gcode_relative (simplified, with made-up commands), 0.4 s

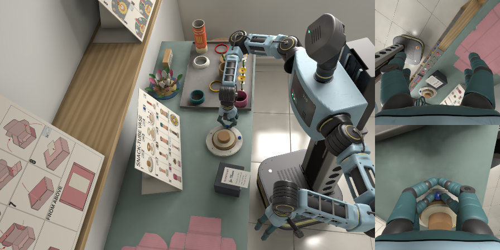R 377 -173 37, 1 0 -100, -85 53 -1, 0, tips 19 -6 130, 19 7 130, -19 14 131, -19 -14 132. L 369 430 297, 0 0 -100, 96 28 0, 112, tips 19 66 131, 19 -66 131, -19 -66 131, -19 66 131. Base. Camera 579 726 1362, 0 -58 -81, -97 19 -14

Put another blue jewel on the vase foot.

T1 G91 G1 X0.0 Y0.0 Z0.0 A0.0 B0.0 C0.0 S11.2
T1 M100 (thumb) 0.0 -12.4 1.7
T1 M100 (index) 0.0 12.4 1.6
T1 M100 (middle) 0.0 8.6 2.2
T1 M100 (ring) 0.0 -8.7 2.3
